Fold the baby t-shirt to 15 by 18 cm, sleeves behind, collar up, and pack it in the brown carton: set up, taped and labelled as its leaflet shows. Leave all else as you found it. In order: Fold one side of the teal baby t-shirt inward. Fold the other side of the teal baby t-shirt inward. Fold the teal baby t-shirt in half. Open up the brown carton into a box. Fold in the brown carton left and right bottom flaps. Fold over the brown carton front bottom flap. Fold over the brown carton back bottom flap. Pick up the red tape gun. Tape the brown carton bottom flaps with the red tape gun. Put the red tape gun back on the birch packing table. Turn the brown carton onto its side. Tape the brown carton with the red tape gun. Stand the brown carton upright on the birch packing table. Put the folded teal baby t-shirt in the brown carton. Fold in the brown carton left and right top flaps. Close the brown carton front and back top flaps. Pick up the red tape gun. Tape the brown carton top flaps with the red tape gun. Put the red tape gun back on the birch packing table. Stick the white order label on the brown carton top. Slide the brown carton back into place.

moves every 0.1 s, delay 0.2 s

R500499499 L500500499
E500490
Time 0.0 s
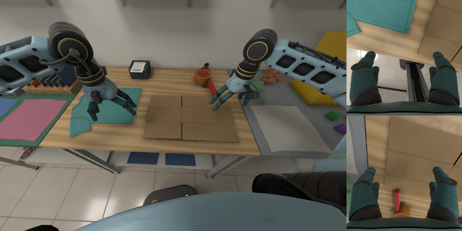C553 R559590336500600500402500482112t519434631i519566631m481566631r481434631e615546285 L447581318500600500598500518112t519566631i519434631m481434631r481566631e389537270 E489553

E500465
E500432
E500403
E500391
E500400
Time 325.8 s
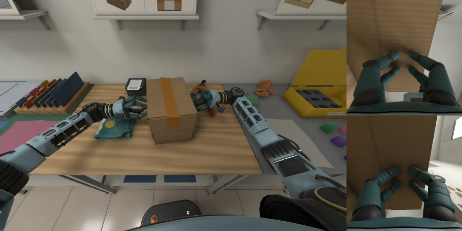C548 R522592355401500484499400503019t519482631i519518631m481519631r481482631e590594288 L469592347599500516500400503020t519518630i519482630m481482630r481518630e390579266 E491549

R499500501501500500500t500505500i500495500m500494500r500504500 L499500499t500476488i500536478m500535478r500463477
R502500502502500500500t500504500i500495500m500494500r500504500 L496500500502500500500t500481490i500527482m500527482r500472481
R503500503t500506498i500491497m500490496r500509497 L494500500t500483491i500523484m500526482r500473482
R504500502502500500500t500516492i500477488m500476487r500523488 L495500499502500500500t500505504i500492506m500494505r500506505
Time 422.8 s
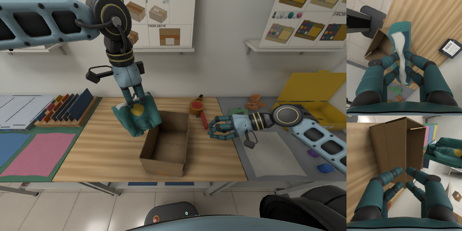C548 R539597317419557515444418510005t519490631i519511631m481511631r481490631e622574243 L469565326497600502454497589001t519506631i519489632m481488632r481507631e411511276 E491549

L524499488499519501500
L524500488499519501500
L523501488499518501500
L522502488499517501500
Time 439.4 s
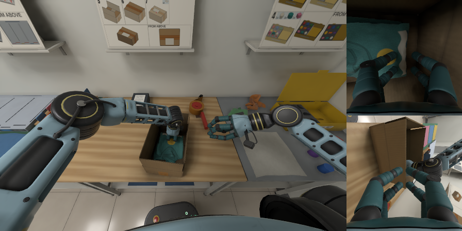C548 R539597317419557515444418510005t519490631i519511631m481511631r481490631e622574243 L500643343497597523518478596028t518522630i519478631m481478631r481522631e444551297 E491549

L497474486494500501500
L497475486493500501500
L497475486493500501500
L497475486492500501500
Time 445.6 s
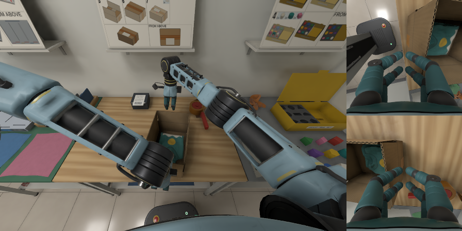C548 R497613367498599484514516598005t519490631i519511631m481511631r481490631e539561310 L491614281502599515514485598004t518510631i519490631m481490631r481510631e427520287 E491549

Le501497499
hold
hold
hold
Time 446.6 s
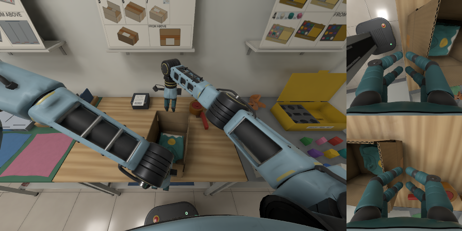C548 R497615367498599484514516598005t519490631i519511631m481511631r481490631e540562310 L491615281502599515514484598004t518510631i519490631m481490631r481510631e428519287 E491549

hold
R501499494 L501499503
R502499489 L501498507
R503498484 L502498512
R504498480 L502498516
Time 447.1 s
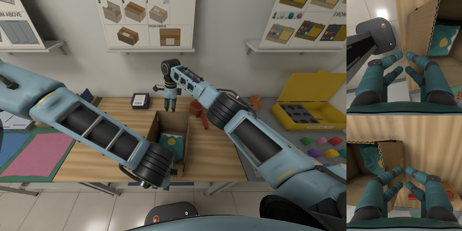C548 R497615366498599484514516598005t519490631i519511631m481511631r481490631e540562310 L492615282503599515514484598004t518510631i519490631m481490631r481510631e428519287 E491549

R505498477 L503499518
R506499476 L503499520
R507502475500499500500t500496501 L503501523t500505502r500505501
R507504473t500490503r500490504 L503503526t500509503r500509503
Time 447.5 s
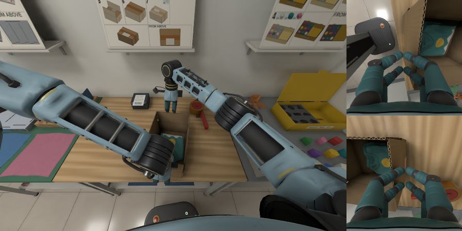C548 R498614361498599485514515598000t519496629i519511631m481511631r481496629e548567311 L492614286503599515514485598000t518505629i519490631m481490631r481504629e427520288 E491549

R508507472t500485505r500485506e526515497 L504505529t500514506r500515506
R509512471t499479509r500479509e526513497 L504507532500499500500t500521508r500521509
R510517472498499499500t499473512r500472512e528511496 L505511535t500527511r500527511
R501503505500500500500t499466515r500465515e497500500 L502501502500500500500t500531513i500508498m500508498r500532513
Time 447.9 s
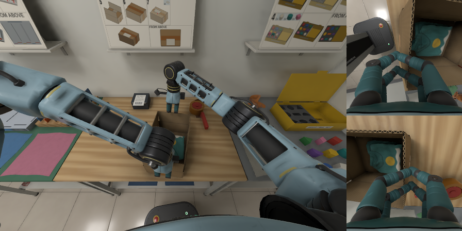C548 R501612357497599488514513598000t519509620i519517633m481517633r481509621e556571312 L493614292503599515514485598000t518493623i519484632m481484633r481492622e427521290 E491549

Rt500483507i500481496m500482496r500474511 Lt500536514r500537515
Rt500503499i500470494m500472494r500498501 Lt500538513r500540514
Rt500510497i500473493m500474493r500508498 Lt501529507r500531508
Ri500474492m500475492r500509497 Lr500526505
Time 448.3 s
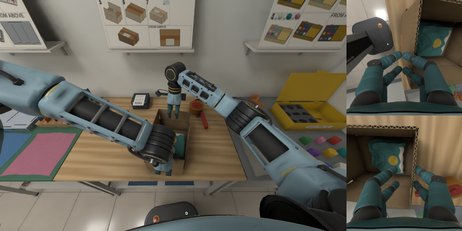C548 R501613357497599489514512598029t518480634i519525634m481525634r481480634e558572312 L493613292502599516514484598003t518507630i519489631m481489632r481507630e426521289 E491549

Ri500473491m500474491r500506498 Lr500523504
Ri500471489m500472489 L500504505t500517503r500520503
Rt500490500i500480490m500481490r500491499 L500504505t500515502r500518503
R498499495i500481490 L499504504t500514502r500516503
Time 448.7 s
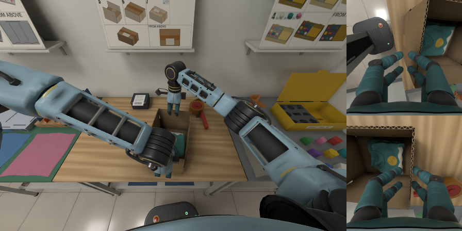C548 R501613357497599489515511598017t518489631i519522634m481522634r481488632e557571311 L493613290503599516514484598009t519515633i519491631m481491631r481515633e426520288 E491549

R498499496i500481489m500482489r500491500 L499504502t501513502r500515503
R499499498i500481490 L499504500t501512502r500514503
R499499499i500482490 L499504499t501510502r500513503
R499499500i500484492 L498504498t500509502r500512503
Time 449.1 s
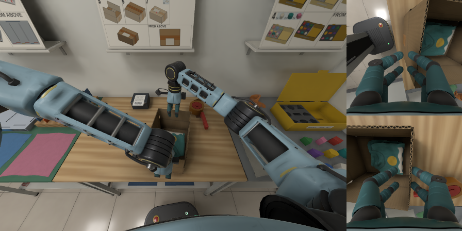C548 R501613357497599489515512598024t518479631i519520631m481520631r481480631e557571311 L493613289503599516514484598008t519515633i519491631m481491631r481515633e426520288 E491549

R499499501i500487493m500487494 L498504498t500507502r500510503
R499499501i500489495m500490496 L498504497t500506501r500508502
Ri500492497m500493497 Lt501504501r500506501
R499499500i500495499m500495499 L499503499t501502500r500505501
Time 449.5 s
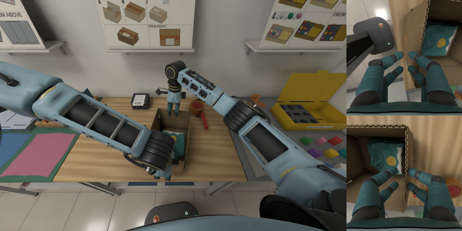C548 R501613358497599488514513598018t518479631i519513627m481513627r481479631e556571311 L493613288503599516514484598010t518517634i519491631m481491631r481516634e426520288 E491549

Ri500497500m500498500 Lt501500500r500503500
Ri500499501m500500501 Lt500498499r500499500
Ri500501502m500502502 Lt499491497i500505498m500506498r500489496
Ri500503502m500503502 Lt499488495i500510496m500511495r500483493
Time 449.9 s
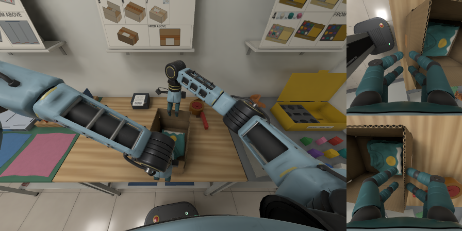C548 R501613358497599488514513598017t518479631i519512627m481512627r481479631e556570311 L493614287503599515514484598010t519517633i519491631m481491631r481517633e426520288 E491549

Ri500504503m500505503 Lt500487495i500512495m500513494r500481492
Ri500506502m500507502 Lt500499500i500497501m500496501r500501500
Ri500507502 Lt500501501i500495502r500502501
Rm500505501
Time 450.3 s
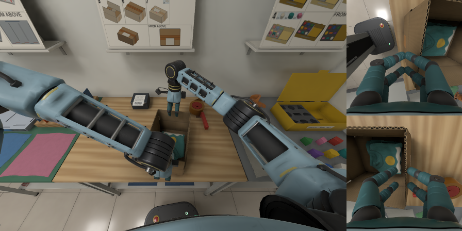C548 R501613358497599487514513598020t518479631i519515630m481515630r481479631e556570311 L493614287502599515514485598000t519508630i519496629m481495629r481507630e426521288 E491549

Lm500498501
R499500499
hold
hold
hold
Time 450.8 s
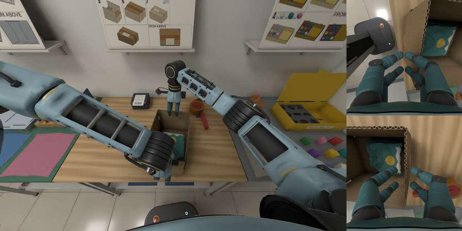C548 R501613358497599487514513598025t518479631i519520631m481521631r481479631e556570311 L492614287502599515514485598002t519509631i519491631m481491631r481509631e426521288 E491549

R501496499 L500496498
R501492499 L500491498
R500487499 L499486498
R500484498 L499484498
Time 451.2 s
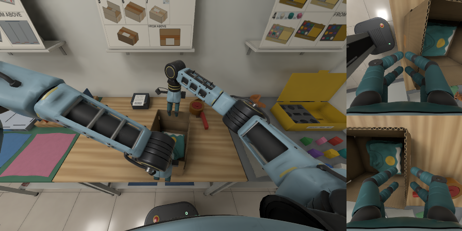C548 R501613358497599487514513598026t518479631i519521631m481521631r481479631e556570311 L493614287502599515514485598002t519509631i519491631m481491631r481509631e426521288 E491549

R499482498 L500483500
R500482497 L501483503
R500484496 L501485506
R500487496e501492502 L502488507
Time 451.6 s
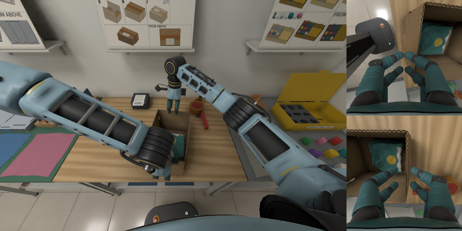C548 R501608358497599488514513598026t518479631i519521631m481521631r481479631e556569311 L492609287502599515514485598002t519509631i519491631m481491631r481509631e424519286 E491549

R500491497e501492502 L501492505
hold
R500498498
hold
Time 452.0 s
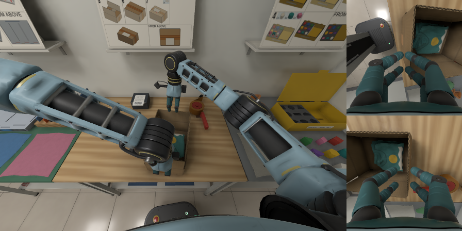C548 R501604358497599488514513598026t518479631i519521631m481521631r481479631e556566312 L493605289502599515514485598002t519509631i519491631m481491631r481509631e423518285 E491549

hold
R503499495501500501500t500511500i500490500m500489500r500511500 L497500504499500499500
R506499490501501503500t500507498i500490497m500490497r500511497e517503499 L493499510498501498500
R510498485503501505500t500504500i500496500m500496500r500504500e530504498 L488499516497501496500
R512499481503501506500t500503500i500497500m500497500r500503500e537504496 L484499520496502495500
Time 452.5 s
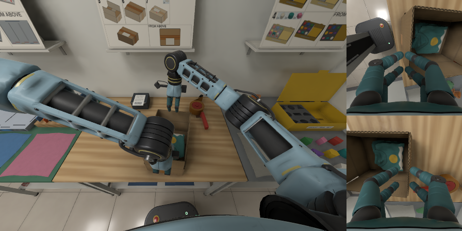C548 R501603357496599488514512598017t518484631i519517631m481517631r481483631e557566312 L492605290503599514514485598002t519509631i519491631m481491631r481509631e422518285 E491549

R514499476504501507500t500511496i500486494m500486494r500514494e543503494 L482499524495502493500
R514499473504502508500t500504500i500497500m500497500r500503500e544504491 L482498528495502492500
R513499471504502509500t500506497i500490496m500490496r500510496e542508488 L483498531495502491500
R512499470504502510500t500512494i500482490m500482490r500519490 L484499532494502492500
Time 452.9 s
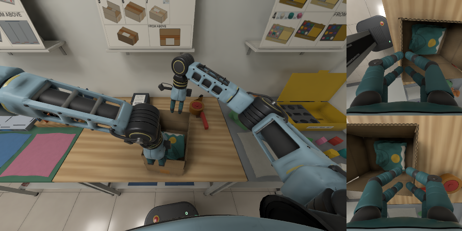C548 R505603351490599493515509599000t518492629i519508629m481508629r481493629e568567311 L488604297509599509515490598002t519509631i519491631m481491631r481509631e414521283 E491549

R511499470505502510500t500501500i500498500m500498500r500503500 L486500533494502492500
R509499470505502510500t500501500i500498500m500497499r500504499 L488500533494502492500
R507499471505502509500t500498501i500503501m500502501r500498500 L491500532494502491500
R504500471504501509500t500497502i500505502m500504502r500495502 L493500531495502491500
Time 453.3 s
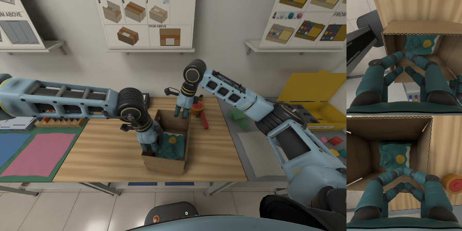C548 R508603342479598499516505599000t518493629i519505628m481507629r481494629e582570306 L483604308519598502517495598002t519509631i519491631m481491631r481509631e404528281 E491549

R501502470503501507500 L496500532495501492500
R498505470i500503502m500502502r500497502 L498502532496501494500
R496509472m500501501 L502507532
R496513475 L504512531
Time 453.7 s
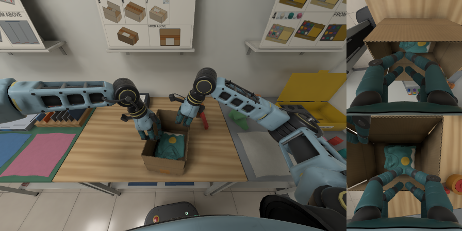C548 R509603333470595504518501598004t518490631i519510630m481510631r481490631e591573300 L481604319528596495518500598002t519509631i519491631m481491631r481509631e402534282 E491549

R497516481 L504516524
R498518486 L503518517
R499517491 L501518509e508507506
R500515494 L500517504
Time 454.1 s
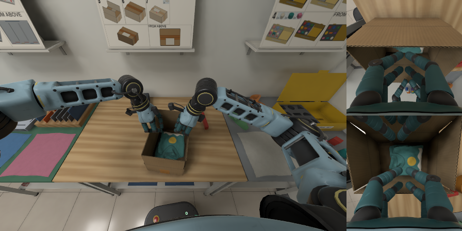C548 R508607326469595505518501598005t518489631i519510631m481510631r481489631e594576298 L482608328530595492519502598002t519509631i519491631m481491631r481509631e406539286 E491549

R500509497 L500512501
R500505498
hold
hold
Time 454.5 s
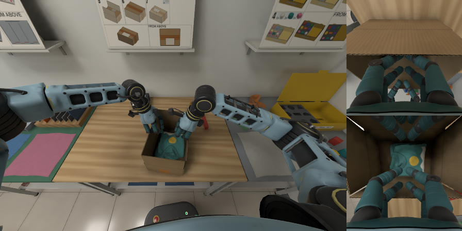C548 R508612324469595504518501598005t518489631i519510631m481510631r481489631e595578296 L482613330530595493519501598002t519509631i519491631m481491631r481509631e408541288 E491549

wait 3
L499499499
hold
hold
R501499498 L498499499
R503499498 L496499499
R505500498 L494500499
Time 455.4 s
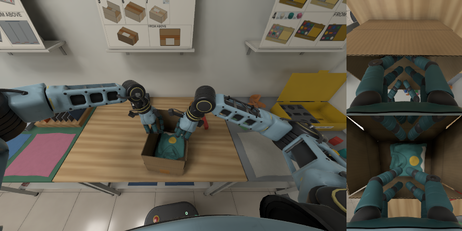C548 R508612324469595504518501598005t518489631i519510631m481510631r481489631e595578296 L482613330530595493519501598002t519509631i519491631m481491631r481509631e408541288 E491549

R506500498 L493500500
R506500498 L492500500
R507499497 L492499500
R507499497 L492499500
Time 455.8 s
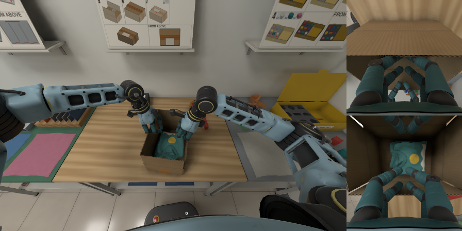C548 R510612324469595504518501598005t518489631i519510631m481510631r481489631e596578295 L481614331530595493519501598002t519509631i519491631m481491631r481509631e407541287 E491549

R508499498 L492499500
R507499498 L492499500
R507499498 L492499500
R508499497 L491499500
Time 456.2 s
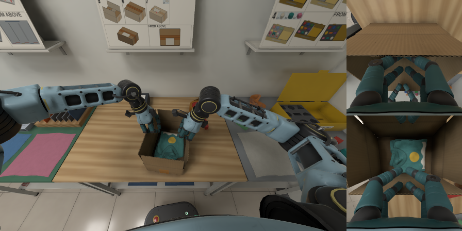C548 R512612323469595504518501598005t518489631i519510631m481510631r481489631e598577294 L478613331530595493519501598002t518509631i519491631m481491631r481509631e406541286 E491549

R508499497r500501499 L491500500
R508500497 L492500500t500500501
R508500497 L492500500
R508500497 L492500501
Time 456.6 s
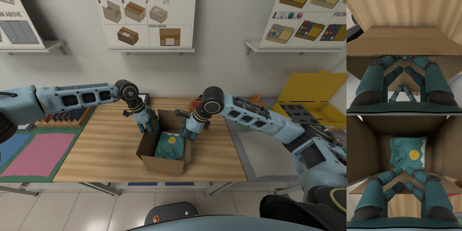C548 R514612323469595504518501598005t518489631i519510631m481511631r481490631e600576292 L476613331530595493519501598002t518509631i519491631m481491631r481509631e404542285 E491549

R509500497m500499499 L491500501
R508501498 L491501501
R509501498 L491501500t501500499
R508501498 L491501500i500501500
